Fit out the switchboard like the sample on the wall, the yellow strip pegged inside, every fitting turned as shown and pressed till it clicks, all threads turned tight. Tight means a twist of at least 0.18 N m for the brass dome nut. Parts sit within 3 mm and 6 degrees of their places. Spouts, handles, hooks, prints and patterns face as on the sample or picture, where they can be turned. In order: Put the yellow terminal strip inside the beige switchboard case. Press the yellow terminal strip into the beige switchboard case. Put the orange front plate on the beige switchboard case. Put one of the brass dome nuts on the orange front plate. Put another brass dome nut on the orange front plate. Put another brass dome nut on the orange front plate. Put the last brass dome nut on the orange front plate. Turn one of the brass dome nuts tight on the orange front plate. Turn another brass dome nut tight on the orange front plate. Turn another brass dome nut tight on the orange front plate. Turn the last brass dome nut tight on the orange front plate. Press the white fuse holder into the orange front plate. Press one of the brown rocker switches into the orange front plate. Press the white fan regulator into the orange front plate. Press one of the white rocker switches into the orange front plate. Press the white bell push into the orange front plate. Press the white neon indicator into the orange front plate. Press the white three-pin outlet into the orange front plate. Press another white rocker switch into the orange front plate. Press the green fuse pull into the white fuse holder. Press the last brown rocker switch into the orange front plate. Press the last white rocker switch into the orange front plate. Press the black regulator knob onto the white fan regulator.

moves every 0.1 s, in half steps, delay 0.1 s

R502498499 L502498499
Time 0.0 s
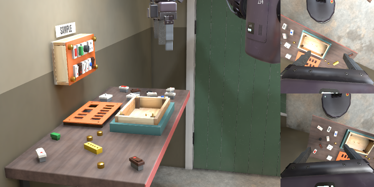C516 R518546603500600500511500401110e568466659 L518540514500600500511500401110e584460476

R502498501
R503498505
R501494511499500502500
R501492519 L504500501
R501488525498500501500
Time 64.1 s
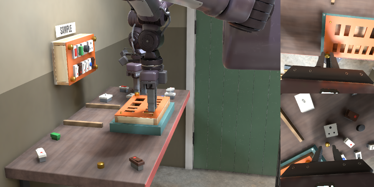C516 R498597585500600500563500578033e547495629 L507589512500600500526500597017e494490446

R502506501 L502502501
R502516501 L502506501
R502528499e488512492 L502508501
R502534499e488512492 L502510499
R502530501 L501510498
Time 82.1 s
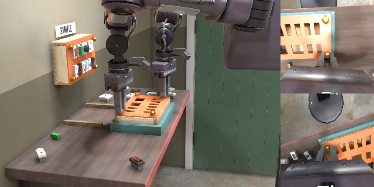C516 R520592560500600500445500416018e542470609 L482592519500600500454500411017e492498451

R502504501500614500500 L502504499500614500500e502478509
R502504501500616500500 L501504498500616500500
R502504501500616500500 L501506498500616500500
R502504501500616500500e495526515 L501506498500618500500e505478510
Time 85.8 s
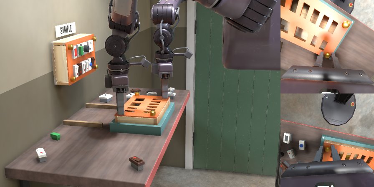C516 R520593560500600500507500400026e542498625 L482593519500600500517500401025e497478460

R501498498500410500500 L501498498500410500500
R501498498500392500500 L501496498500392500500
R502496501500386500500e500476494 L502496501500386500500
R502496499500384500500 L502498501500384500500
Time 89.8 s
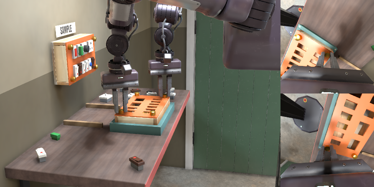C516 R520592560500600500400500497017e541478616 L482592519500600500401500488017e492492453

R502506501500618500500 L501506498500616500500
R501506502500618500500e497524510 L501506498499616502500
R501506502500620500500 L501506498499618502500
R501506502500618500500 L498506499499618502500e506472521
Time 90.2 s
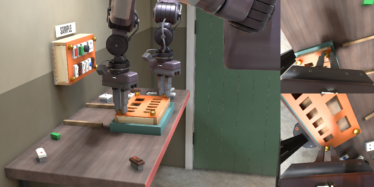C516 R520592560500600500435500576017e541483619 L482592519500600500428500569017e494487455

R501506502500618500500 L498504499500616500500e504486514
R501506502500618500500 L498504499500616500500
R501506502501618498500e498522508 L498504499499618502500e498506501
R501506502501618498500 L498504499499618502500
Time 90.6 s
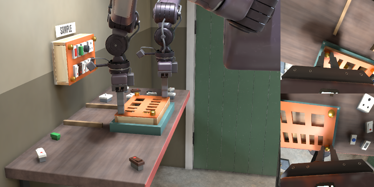C516 R520592560500600500518500598017e541489622 L482592519501600500508500600017e495482457

R501506502500620500500 L498504499502616501500e498506501
R501506502500620500500 L498504501502616501500e498506499
R501506502501618498500 L499504502500618500500e498508501
R501506502501618498500 L499504502500618500500
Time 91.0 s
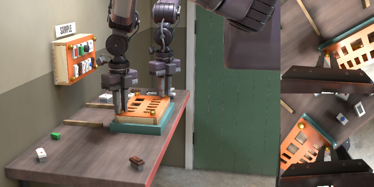C516 R520592559500600499588500547017e542493623 L482592519500600500583500556017e495483457

R501506502502618501500e496506499 L499504502502618501500e498502499
R501506502502618501500e495492494 L499504502502618501500e495510496
R501506502501620498500 L499504502502618501500e498506501
R501506502500620500500e499512502 L501504502500616500500e498504499
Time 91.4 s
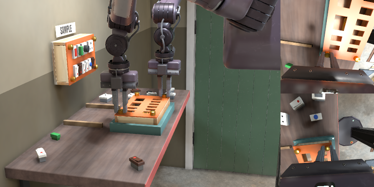C516 R520592559500600500592500461017e541494624 L482592519500600500595500470017e495483457

R503504503500618500500e500496500 L501504502500616500500
R503504503500614500500e499496498 L501504502500614500500e503490511
R503504503500602500500 L502504501500602500500
R503504503501580498500 L502504501500580500500
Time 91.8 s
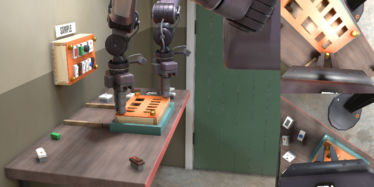C516 R520592560500600500530500405017e541494624 L482592519500600500540500408017e495481458

R503504503501546498500 L502504501500546500500
hold
R503504503500504500500
hold
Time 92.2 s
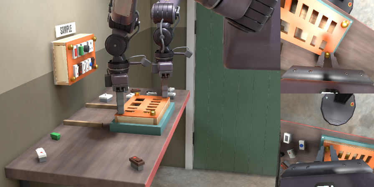C516 R520592560500600500502500400017e542496624 L482592519500600500512500401017e496479460

R503504503500500500510 L502504501500500500510
R503504503500500500508 L502504501500500500508
hold
hold
hold
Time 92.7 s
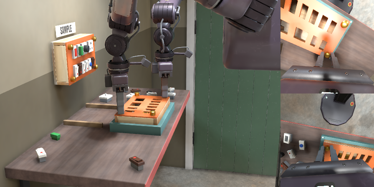C516 R520592560500600500502500400023e542496625 L482592519500600500511500401025e496479460

hold
R503498497500494500500 L504498499502494501500
R503498497500468500500e497486491 L502496499502468501500
R501498498500438500500 L501496498500436500500
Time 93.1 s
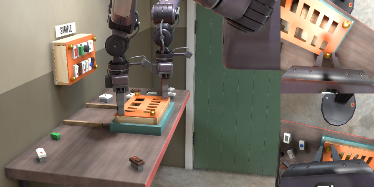C516 R520593560500600500507500400025e542496625 L482593519500600500517500401025e496480459

R500496500500410500500 L501498498500410500500
R500496500500394500500 L502498499500394500500
R502496501499386502500e498480491 L502496499500386500500e492524491
R502498499499384502500 L502496501500384500500
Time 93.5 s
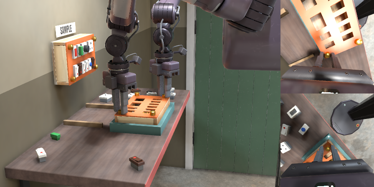C516 R520592560500600500570500429025e542493623 L482592519500600500577500436025e494484456

R502498499500384500500 L502498499500384500500
R502498499500384500500e498480487 L502500499500384500500
R501498498500386500500 L502500501500386500500
R502498499500386500500 L502498501500386500500e495522494
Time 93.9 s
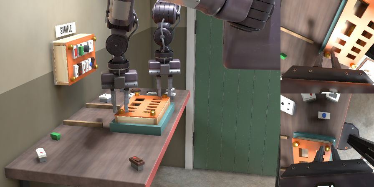C516 R520592560500600500600500510025e541488622 L482592519500600500598500520025e493490453

R502500501499384502500 L502498499500384500500
R502500501499384502500e500478487 L502500499500384500500
R502498501500384500500 L502500501500384500500e498512501
R502498499500388500500 L502498499500388500500e500498508
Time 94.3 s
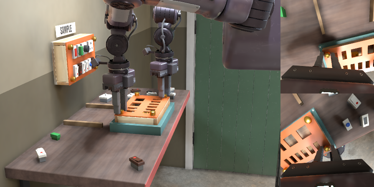C516 R520592560500600500556500583025e541484619 L482592519500600500547500588025e492495451

R502500499500402500500 L502498499500402500500
R502500501500422500489 L502498501500422500489
R502498499500456500500 L502500499498456499500
R502498501500486500500 L502500501500486500500
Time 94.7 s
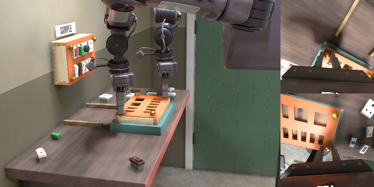C516 R520592560500600500492500600025e541480617 L482592519500600500482500598025e492496451

hold
R502500501500506500500 L502500501500506500500
R502500501500534500500 L502500501500532500500
R502502501500564500496e498512506 L502502501500564500496e502484509
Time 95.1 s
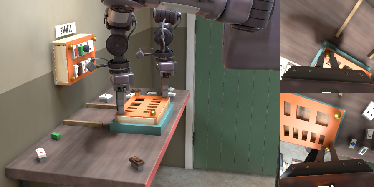C516 R520592560500600500494500600018e541479617 L482592519500600500484500599017e492497451

R502502501500590500500 L502502501499590502500
R502504501500608500500 L502504499499608502500
R502504501500614500500e497524510 L502504499500616500500
R502506501502616501500 L502506499500616500500
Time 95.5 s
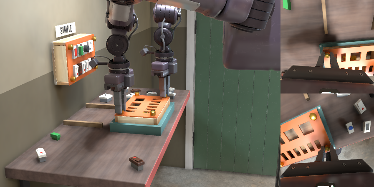C516 R520592560500600500561500579017e541483619 L482592519500600500553500585017e492493452

R502506501502616501500 L501506498500616500500e504476516
R502506501500618500500 L501506498500616500500
R502506501498616499500e501524511 L501506498500616500500
R502506501500616500500 L501506498499616502500
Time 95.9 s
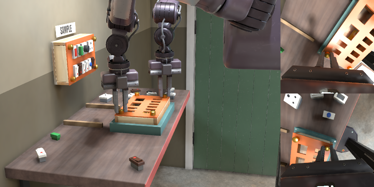C516 R520592560500600500600500503017e541488621 L482592519500600501599500514017e493487455

R502506501501618498500 L501506498499616502500
R502506501500616500500e500522508 L499504498500616500500e503492511
R502506501500616500500 L499504498500618500500
R502506501500614500500 L499504498499614502500
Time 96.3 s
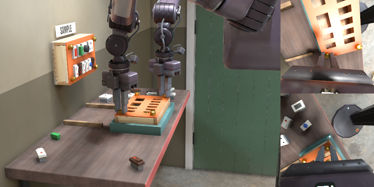C516 R520592560500600500566500425017e541492623 L482592519501600501573500432017e495483457

R502506501500600500500e498518501 L499504498499600502500
R502506501500580500500 L498504499499580502500
R502504501500546500500 L498504499499546502500
R502504501500518500500 L500504500500516500500
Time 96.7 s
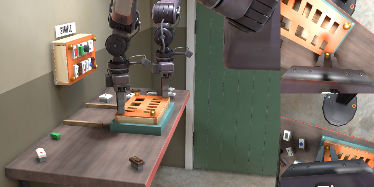C516 R520592560500600500505500400017e541495624 L482592519500600500515500401018e496478460

hold
hold
R502504501500500500510 L500504500500502500510
R501504502500500500508 L500504500500502500508
hold
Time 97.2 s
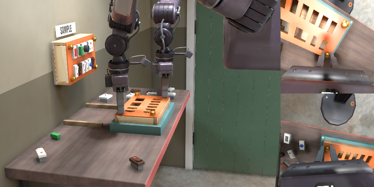C516 R520592560500600500502500400017e541496624 L482592519501600500512500401017e497478460

hold
hold
hold
R503498497500494500500 L505496497499494502500
